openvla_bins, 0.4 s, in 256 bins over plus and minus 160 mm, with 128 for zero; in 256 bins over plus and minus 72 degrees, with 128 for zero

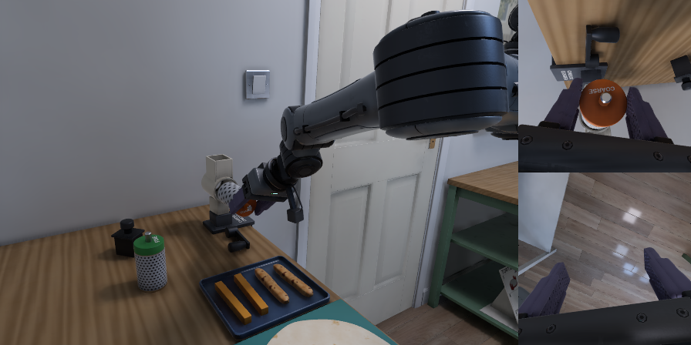R 579 -149 825, -17 95 25, 44 -15 88, 94. L -29 79 778, -51 54 67, -83 -11 -54, 54. Base. Camera 420, 1 -95 -30

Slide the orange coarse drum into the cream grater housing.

128 128 128 128 128 128 255 112 120 155 128 128 128 120 128 128 128
